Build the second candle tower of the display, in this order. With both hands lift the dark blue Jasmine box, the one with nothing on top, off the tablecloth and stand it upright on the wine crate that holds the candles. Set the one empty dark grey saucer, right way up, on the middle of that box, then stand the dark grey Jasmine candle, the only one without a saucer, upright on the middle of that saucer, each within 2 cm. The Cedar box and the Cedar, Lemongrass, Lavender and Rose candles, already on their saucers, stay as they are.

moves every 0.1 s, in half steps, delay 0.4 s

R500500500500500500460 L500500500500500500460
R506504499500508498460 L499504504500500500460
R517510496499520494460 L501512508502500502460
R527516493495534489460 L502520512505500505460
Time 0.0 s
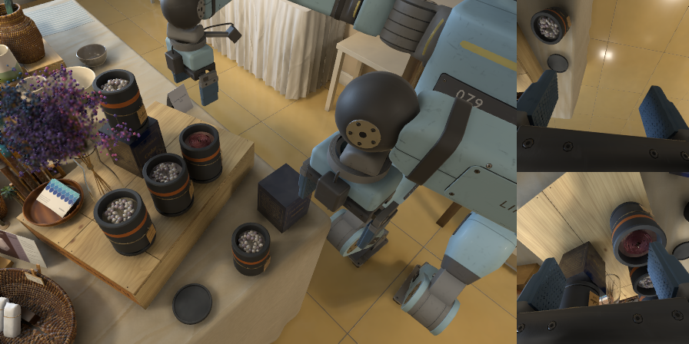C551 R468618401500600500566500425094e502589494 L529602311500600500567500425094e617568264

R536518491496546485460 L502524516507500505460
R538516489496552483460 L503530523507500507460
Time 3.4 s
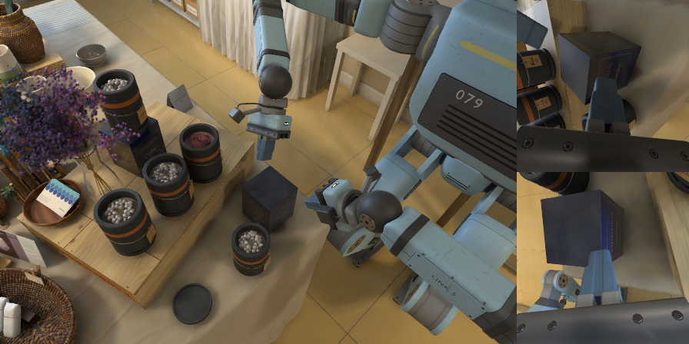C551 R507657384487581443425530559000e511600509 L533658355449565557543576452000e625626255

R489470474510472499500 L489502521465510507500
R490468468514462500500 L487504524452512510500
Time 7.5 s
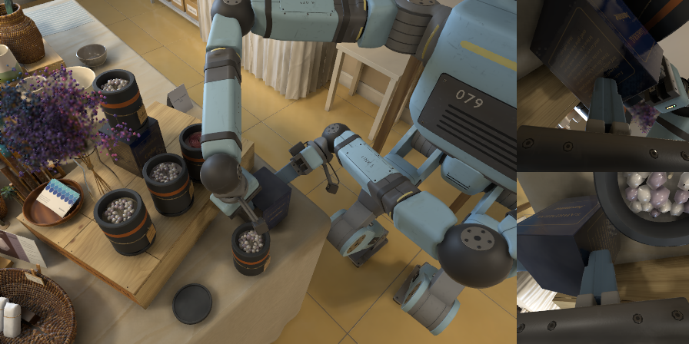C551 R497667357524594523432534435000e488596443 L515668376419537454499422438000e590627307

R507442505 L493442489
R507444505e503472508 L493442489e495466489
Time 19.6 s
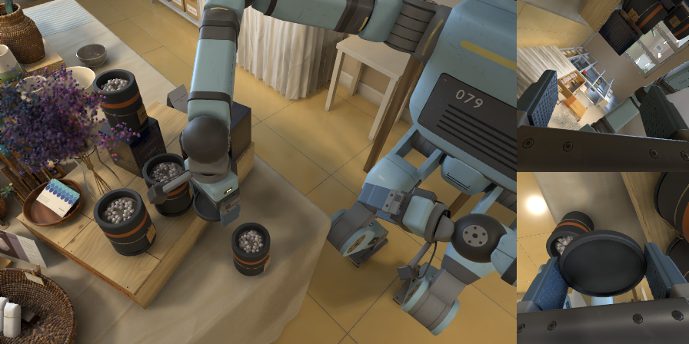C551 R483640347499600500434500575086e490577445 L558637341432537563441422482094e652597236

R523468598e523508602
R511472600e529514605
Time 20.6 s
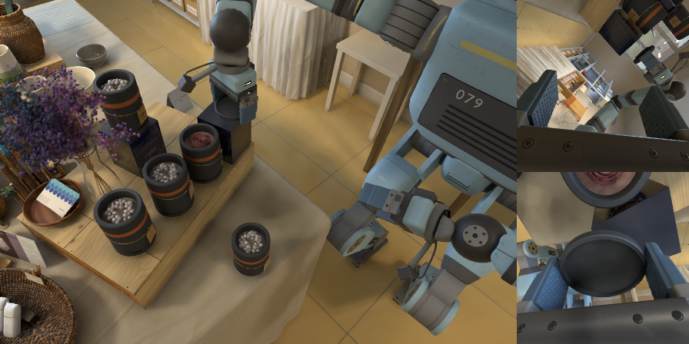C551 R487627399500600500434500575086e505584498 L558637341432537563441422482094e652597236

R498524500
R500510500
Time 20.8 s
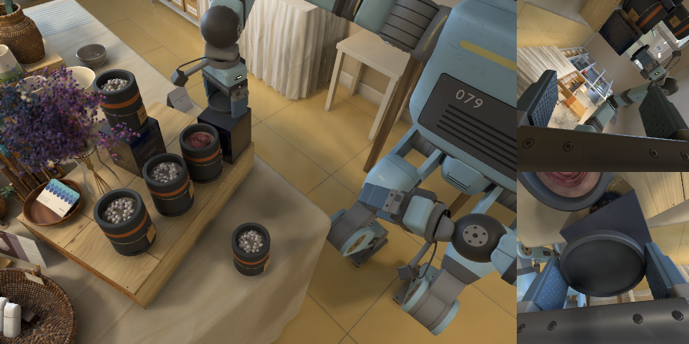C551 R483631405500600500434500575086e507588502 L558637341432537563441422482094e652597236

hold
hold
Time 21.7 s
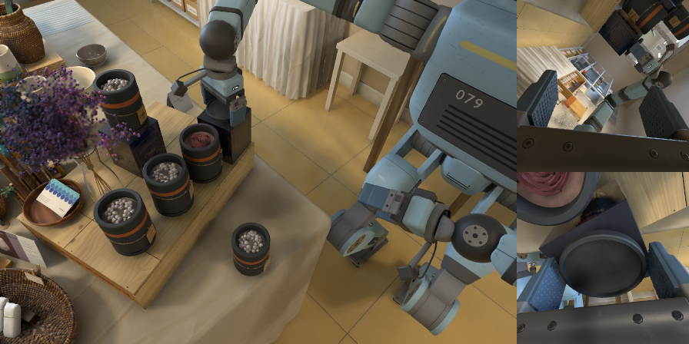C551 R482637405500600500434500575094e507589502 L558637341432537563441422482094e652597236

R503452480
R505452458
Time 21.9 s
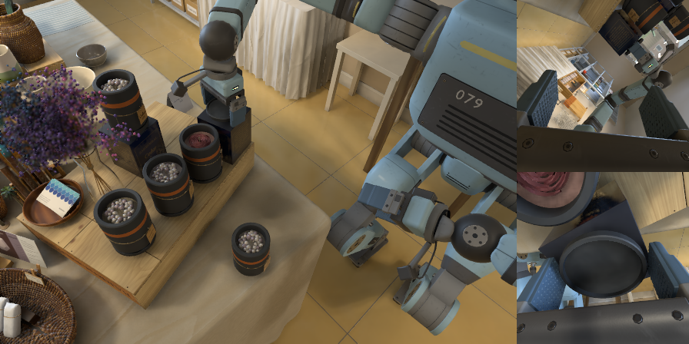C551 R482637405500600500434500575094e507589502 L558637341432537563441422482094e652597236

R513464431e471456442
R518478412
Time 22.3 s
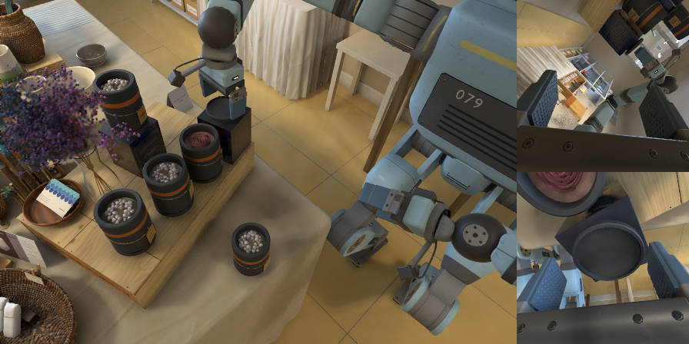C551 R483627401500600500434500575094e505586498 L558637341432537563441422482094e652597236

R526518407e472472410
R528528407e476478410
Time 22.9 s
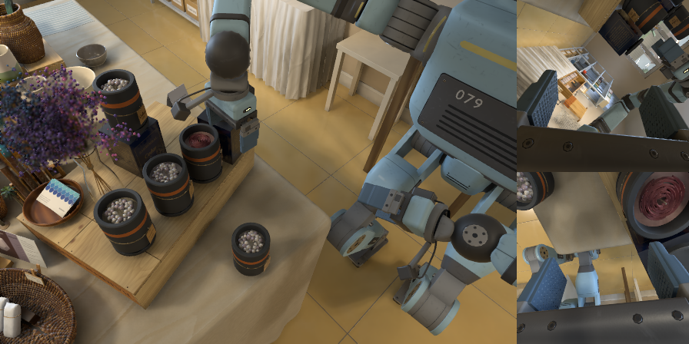C551 R491628370500600500434499575094e494574469 L558637341432537563441422482094e652597236

R520566428
R515568429
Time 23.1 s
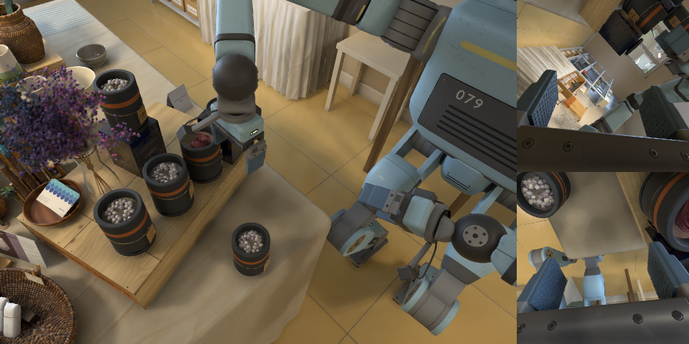C551 R494633360500600501434499575094e492574459 L558637340432537563441422481094e652597236

R511568433e496524423
R508566441e499524429
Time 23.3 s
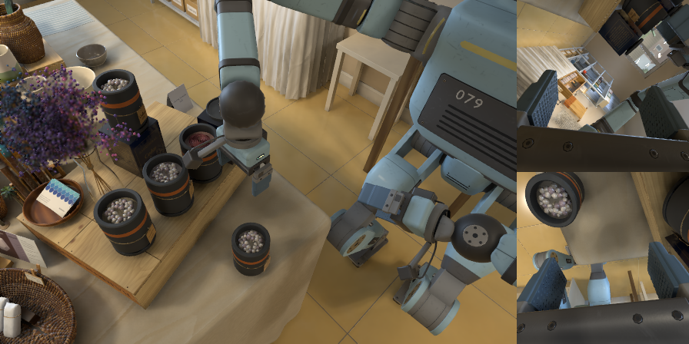C551 R496640352500600501434500575094e491575450 L558637341432537563441422482094e652597236

R505556460e500522452
R501542480
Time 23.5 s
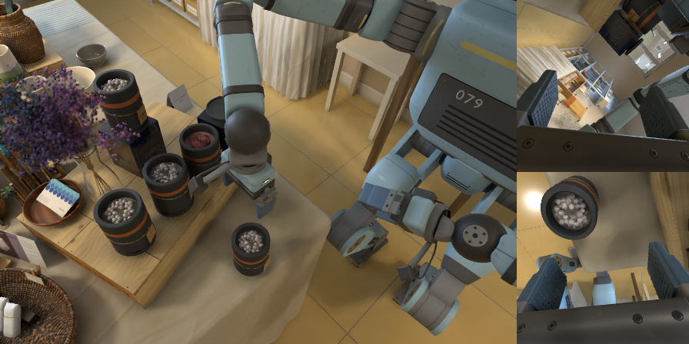C551 R498648344500600501434500575094e490578440 L558637341432537563441422482094e652597236

R499522494
hold
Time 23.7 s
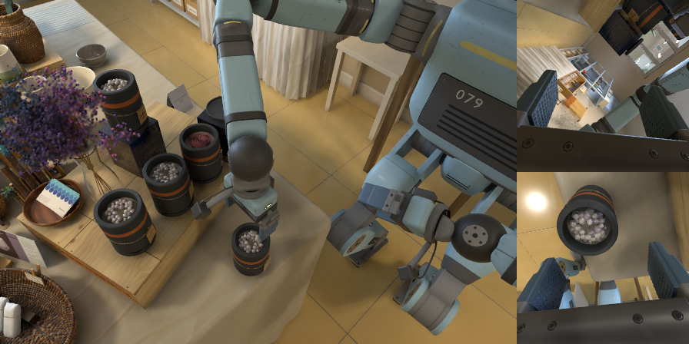C551 R499655337500600500434500575094e490581432 L558637341432537563441422482094e652597236

hold
hold
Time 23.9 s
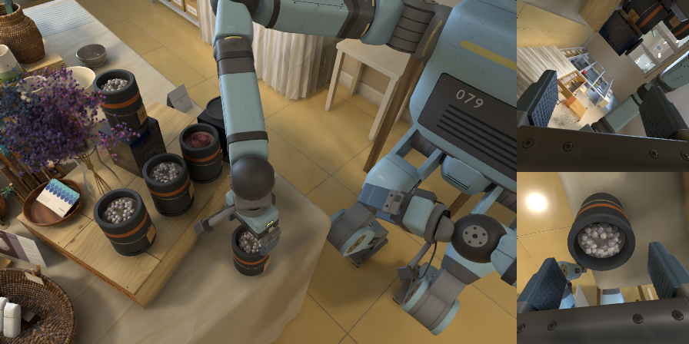C551 R500660334500600500434500575094e490583429 L558637340432537563441422481094e652597236

hold
R498516500
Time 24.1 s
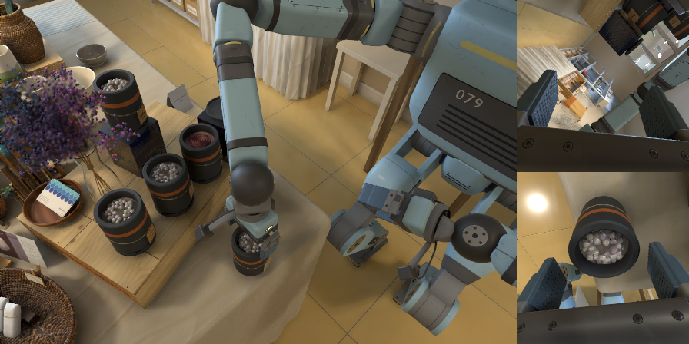C551 R500661334500600500434500575094e490583428 L558637341432537563441422482094e652597236

R498534500
R500544500
R500544500
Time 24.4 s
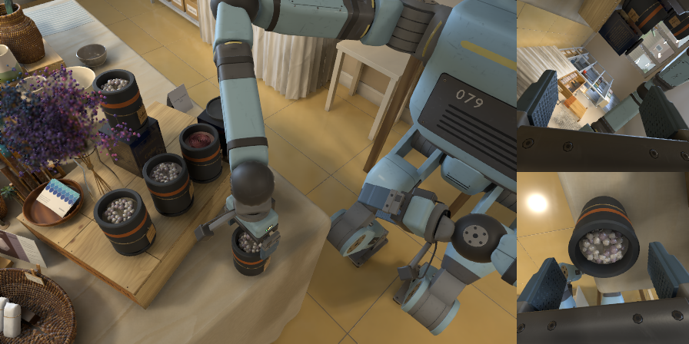C551 R500661334500600500434500575094e490583429 L558637340432537563441422482094e652597236

R500538502
R500532502
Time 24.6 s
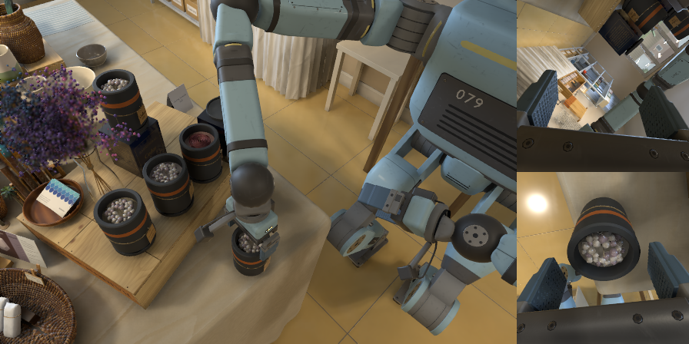C551 R499665334500600500434500575094e489585428 L558637341432537563441422482094e652597236

R500518500
hold
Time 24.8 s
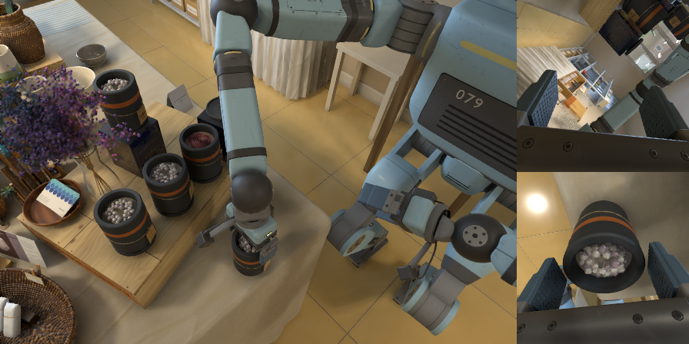C551 R499669334500600500434500575094e489588427 L558637341432537563441422482094e652597236

hold
R500500500500500500474
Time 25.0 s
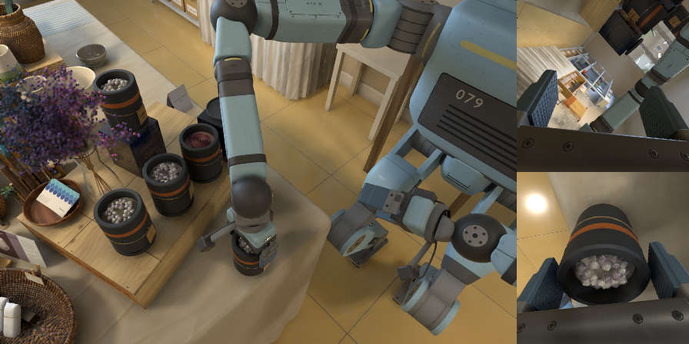C551 R499673334500600500434500575094e489590426 L558637341432537563441422482094e652597236

hold
hold
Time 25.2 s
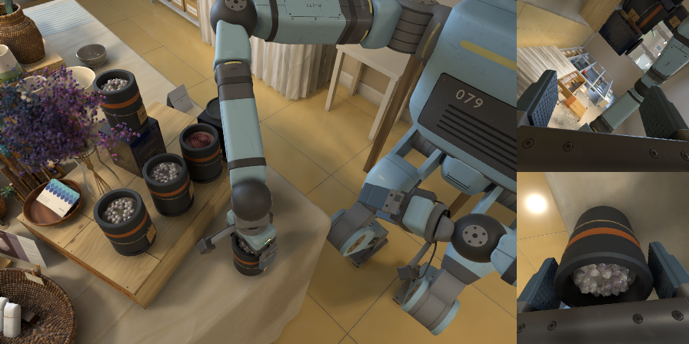C551 R499674334500600500434500575094e489590426 L558637341432537563441422482094e652597236

hold
R500496500
R500484500
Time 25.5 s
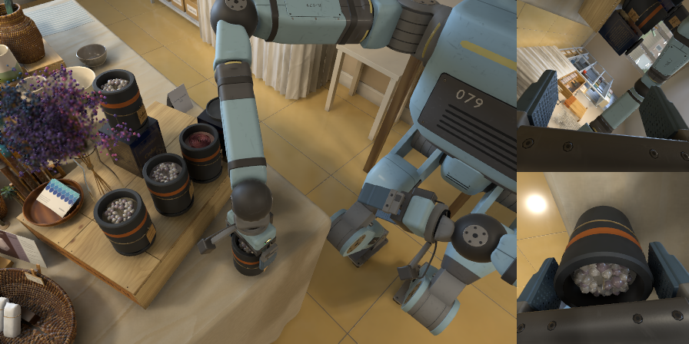C551 R499674334500600500434500575083e489590426 L558637341432537563441422482094e652597236

R500464500
R500440500e503466510
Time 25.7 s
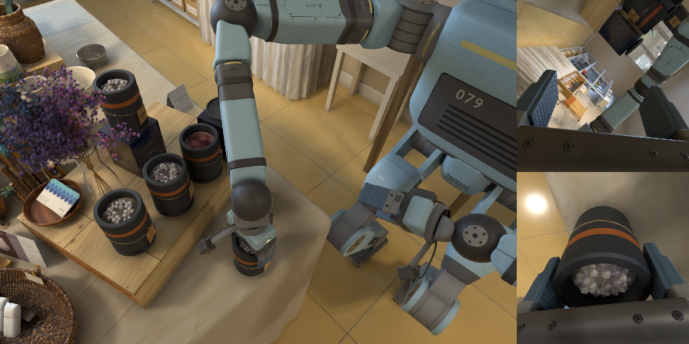C551 R499674334500600500434500575084e489590426 L558637341432537563441422482094e652597236

R502424500
R502430500
R500448500
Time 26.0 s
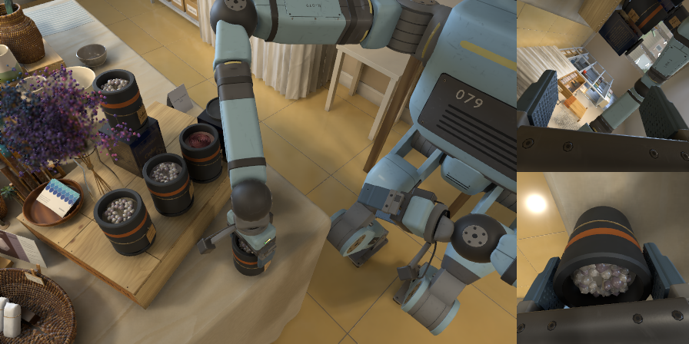C551 R499672334500600500434500575084e489589427 L558637340432537563441422481094e652597236

R500470500
R500488498
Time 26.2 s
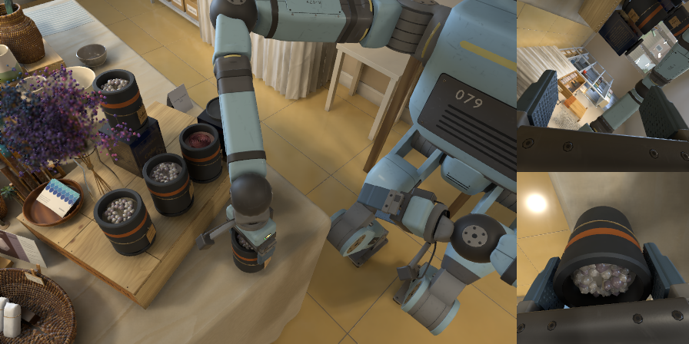C551 R499665334500600500434500575084e490584428 L558637340432537563441422481094e652597236

hold
hold
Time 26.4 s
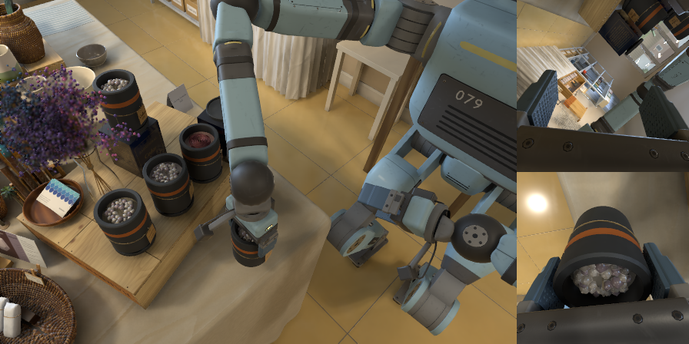C551 R499658334500600500434500575084e490582429 L558637341432537563441422481094e652597236

R499472508
R498446516
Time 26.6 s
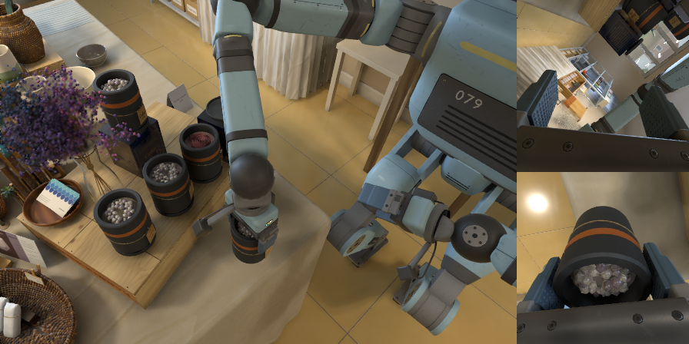C551 R499656334500600500434500575084e490582430 L558637341432537563441422482094e652597236

R494424529
R490412543e505462553
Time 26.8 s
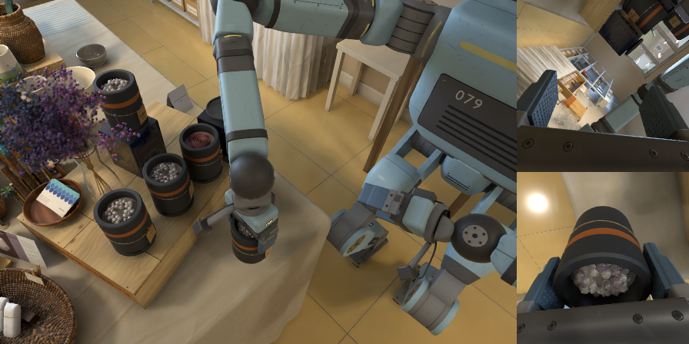C551 R499656334500600500434500575084e490582429 L558637340432537563441422481094e652597236

R487408553e508458564
R486410559
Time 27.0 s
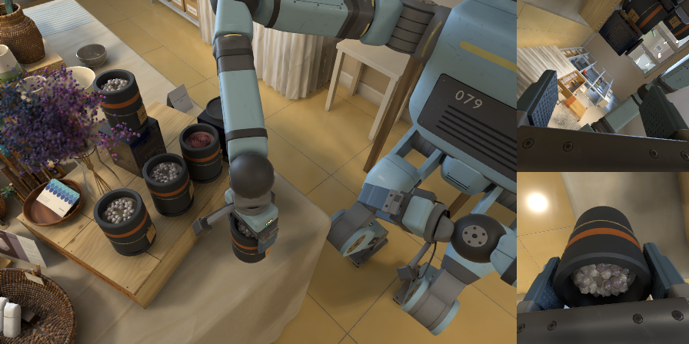C551 R499653335500600500434500575084e490579432 L558637340432537563441422481094e652597236

R486414563
R485418567
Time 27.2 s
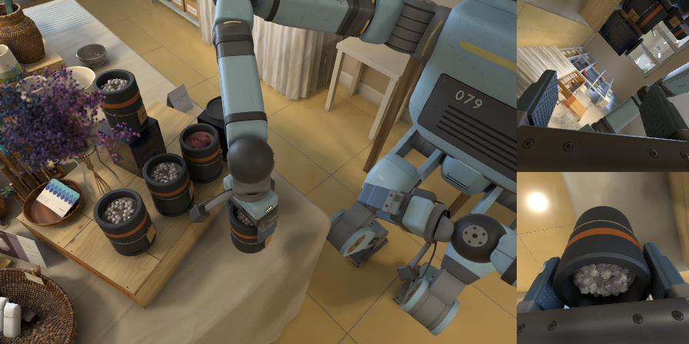C551 R498644339500600500434500575084e490575438 L558637340432537563441422481094e652597236

R485422571
R482426576
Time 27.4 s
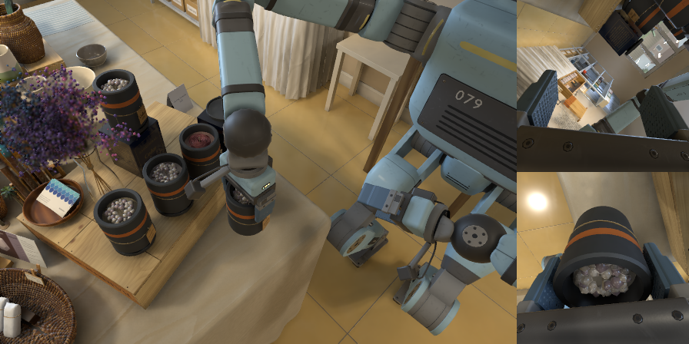C551 R497635345500600500434500575084e491572446 L558637340432537563441422481094e652597236

R481434582e520492581
R481440584e522498582
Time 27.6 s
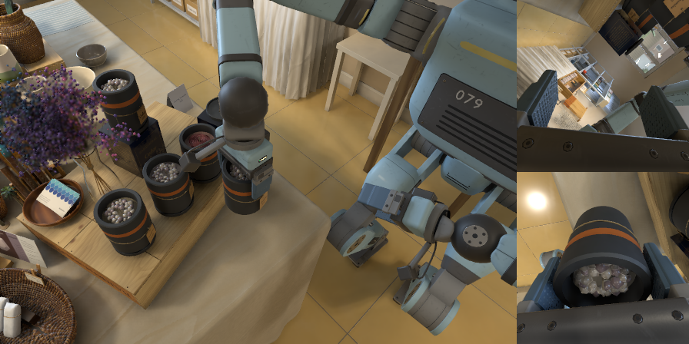C551 R495626352500600500434500575084e492570454 L558637340432537563441422481094e652597236

R480448588e522510582
R478458594e525520586
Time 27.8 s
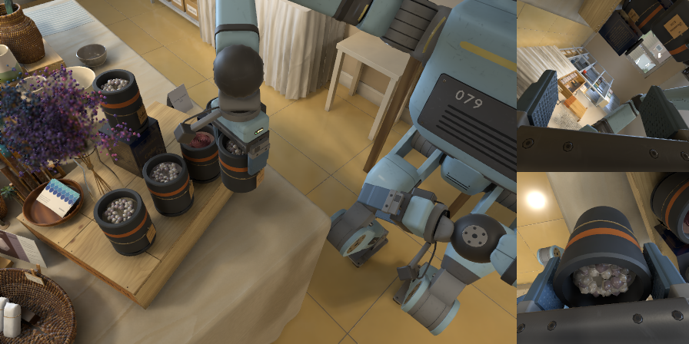C551 R493617360500600500434500575084e494569463 L558637340432537563441422481094e652597236

R477474598e527530584
R477490600e529538583
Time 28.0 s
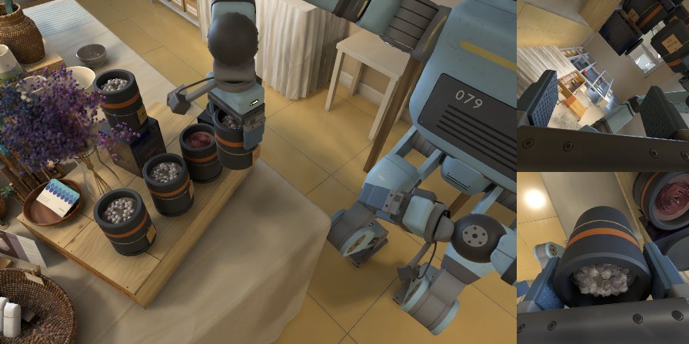C551 R491611369500600500434500575084e496569472 L558637341432537563441422482094e652597236

R478512592e530544579
R481532580e527550568
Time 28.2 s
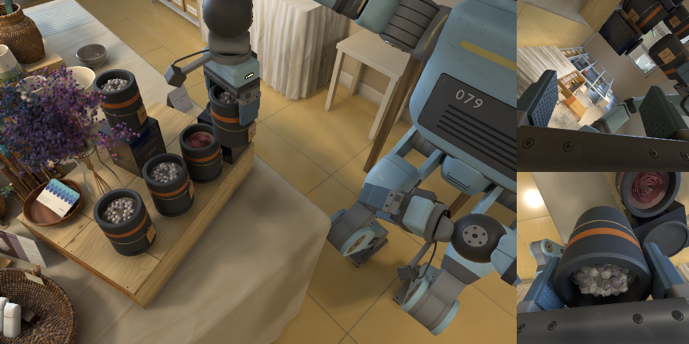C551 R489606379500600500434500575084e499571481 L558637340432537563441422481094e652597236

R487544551e520538547
R495544522
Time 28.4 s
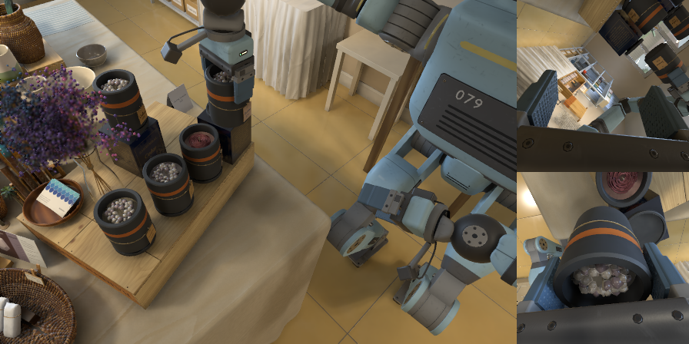C551 R486604390500600500434500575084e502575490 L558637341432537563441422482094e652597236

R499532504
R500518500
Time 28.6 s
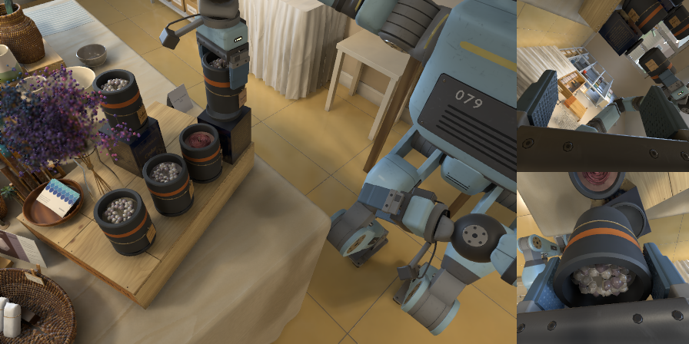C551 R484606400500600500434500575084e506581498 L558637341432537563441422482094e652597236

R500506502
hold
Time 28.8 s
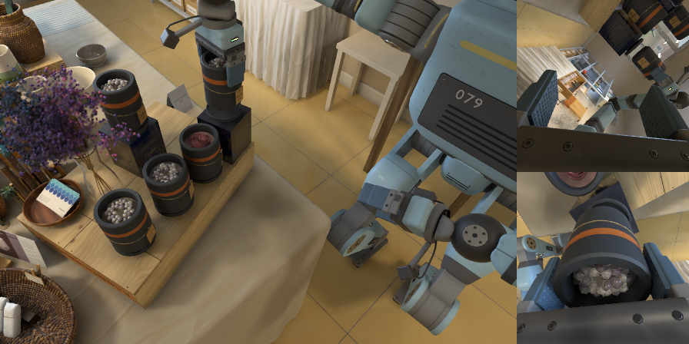C551 R482612405500600500434500575084e507583501 L558637341432537563441422482094e652597236

hold
R500496500
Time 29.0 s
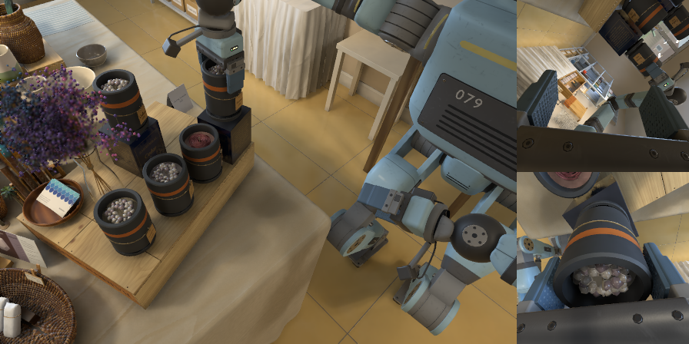C551 R482615405500600500434500575084e507584501 L558637341432537563441422482094e652597236

hold
hold
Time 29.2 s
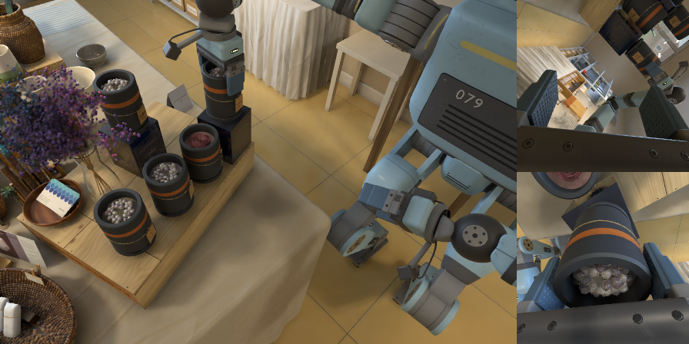C551 R482615405500600500434500575084e507584501 L558637341432537563441422482094e652597236

hold
R500500500500500500510
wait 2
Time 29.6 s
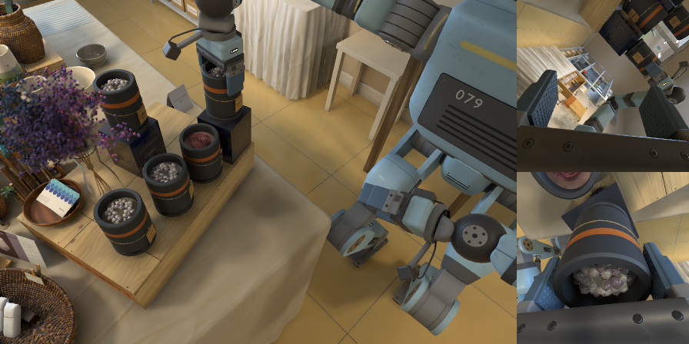C551 R482615405500600500434500575084e507584501 L558637341432537563441422482094e652597236

hold
R500500500
R502482500
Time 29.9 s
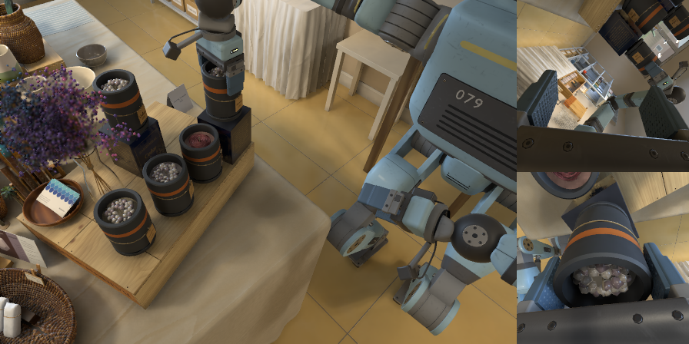C551 R482615405500600500434500575094e507584501 L558637341432537563441422482094e652597236

R502462500
R502448500
R506442499
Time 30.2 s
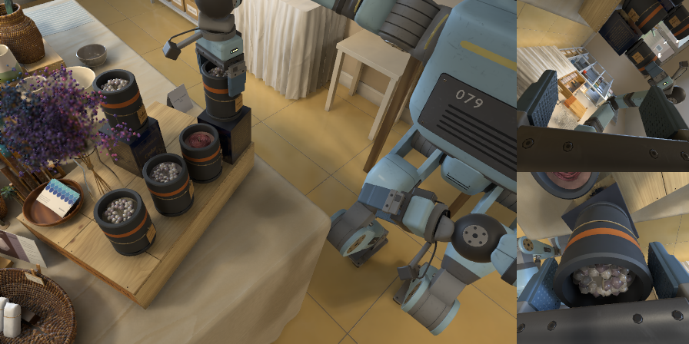C551 R482615405500600500434500575094e507584501 L558637341432537563441422482094e652597236

R530446500
R561454500
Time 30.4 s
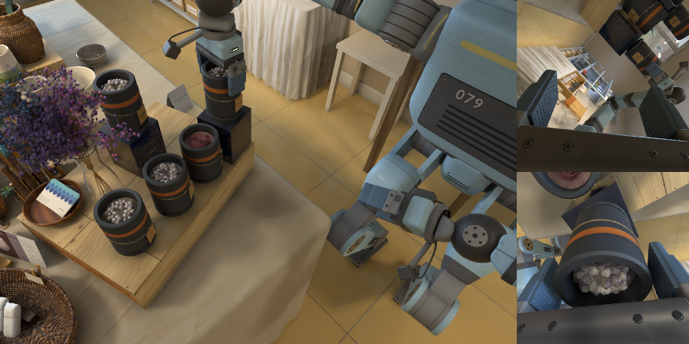C551 R482613405500600500434500575094e507583501 L558637341432537563441422482094e652597236

R585464499
R600476495e506484503
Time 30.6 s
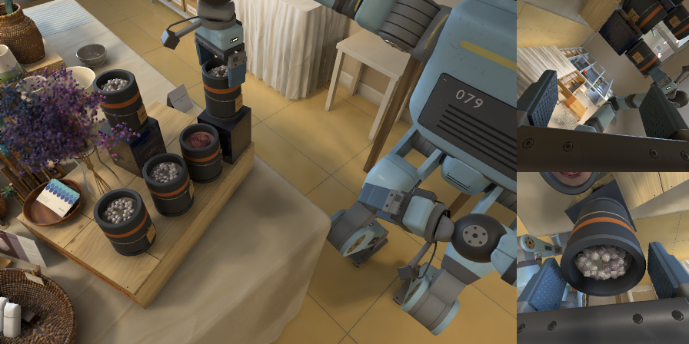C551 R483606405500600500434500575094e506582500 L558637341432537563441422482094e652597236

R603490497e507484505
R601500499
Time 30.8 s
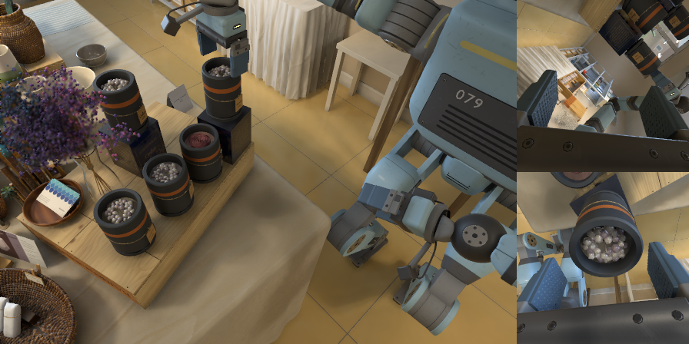C551 R487601405500600500434500575094e507581500 L558637341432537563441422481094e652597236

R582506503
R558506504
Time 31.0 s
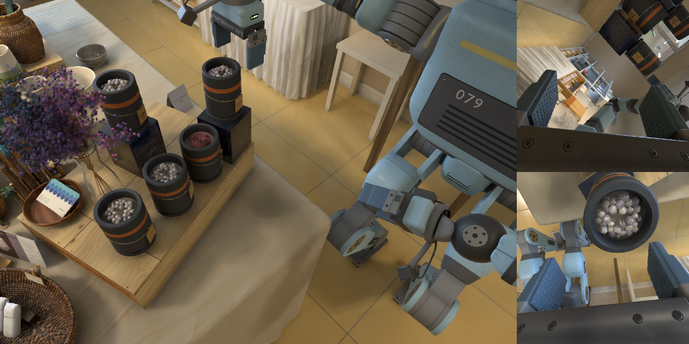C551 R498597405499600500434500575094e507579500 L558637341432537563441422482094e652597236

R532506504
hold
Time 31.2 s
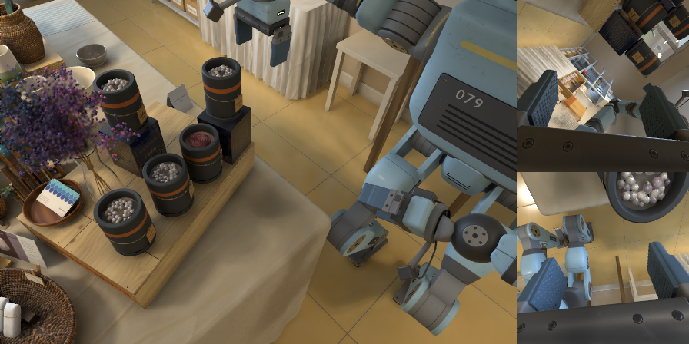C551 R509596405499600500434499575094e508578501 L558637340432537563441422481094e652597236

R500500500
hold
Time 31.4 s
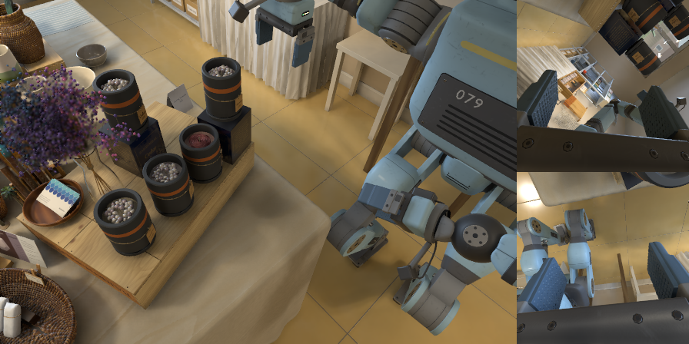C551 R517597405499600500434499575094e508578501 L558637341432537563441422482094e652597236

hold
hold
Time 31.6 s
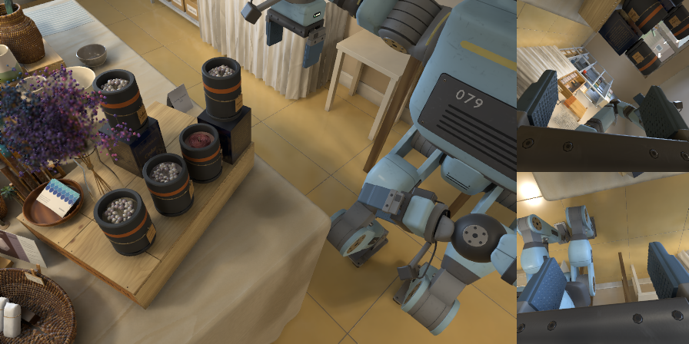C551 R520597405499600500434500575094e508578501 L558637341432537563441422482094e652597236

hold
hold
